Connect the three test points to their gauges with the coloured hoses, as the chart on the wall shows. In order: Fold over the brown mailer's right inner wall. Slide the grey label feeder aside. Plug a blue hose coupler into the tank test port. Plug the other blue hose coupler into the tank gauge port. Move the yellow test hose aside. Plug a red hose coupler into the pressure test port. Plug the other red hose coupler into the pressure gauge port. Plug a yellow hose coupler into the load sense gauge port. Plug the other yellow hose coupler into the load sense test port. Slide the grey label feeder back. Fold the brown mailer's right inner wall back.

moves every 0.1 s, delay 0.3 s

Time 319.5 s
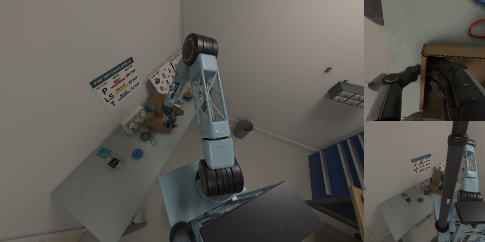C553 R475728409502600505408500538003t500485676i530511678m500511678r470511677e518555382

R500499499t500503499i500498499m500498499r500498499
R501496499t500499500i500501500m500501500r500501500
R500491500
R500484500t500500499m500501500r500501500
R500477500t500500499i500501500r500501500
R501471500t500497500i500504500m500504500r500504500
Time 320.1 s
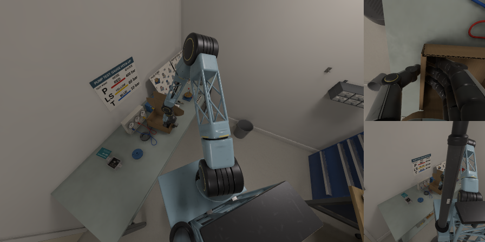C553 R475728409502600505407500538006t500483676i530513678m500512678r470512678e518554382

R501466500t500499500m500502500r500502500
R504465498t500496500i500506500m500505500r500505500
R508464496t500492500i500507500m500507500r500507500
R516463492t500490500i500509500m500510500r500510500e528475480
R523462488i500508500m500509500r500509500e531473476
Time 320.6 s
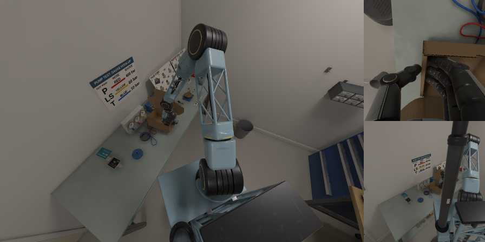C553 R475715409502600505407500538012t500480676i530516678m500516678r470515678e524545376

R530462485499500500500
R532463484i500503500
R531466484
R527471486r500501500
R519479490
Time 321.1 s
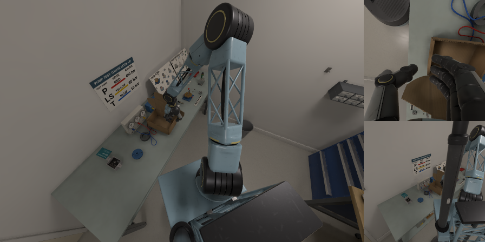C553 R485695404502600506407500537032t500471676i530526678m500526678r470526678e538531363

R512487495
R506494498
hold
hold
hold
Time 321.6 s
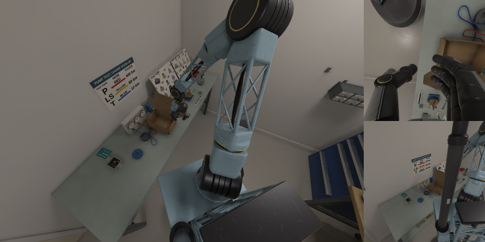C553 R497681398502600505407500537034t500470676i530528678m500527678r470528678e548520348

hold
hold
hold
hold
hold
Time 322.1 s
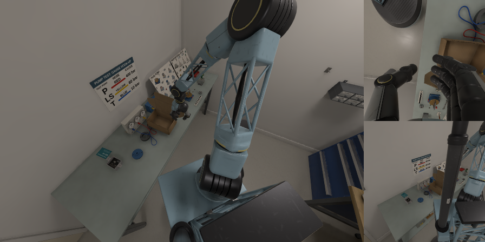C553 R497681398502600505407500537034t500470676i530528678m500527678r470528678e548520348

hold
hold
hold
hold
hold
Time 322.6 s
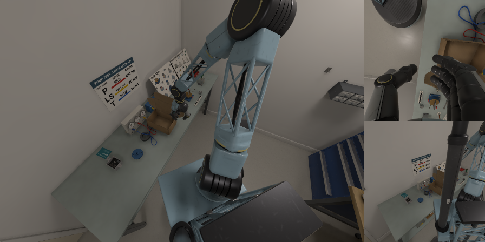C553 R497681398502600505407500537034t500470676i530528678m500527678r470528678e548520348

done
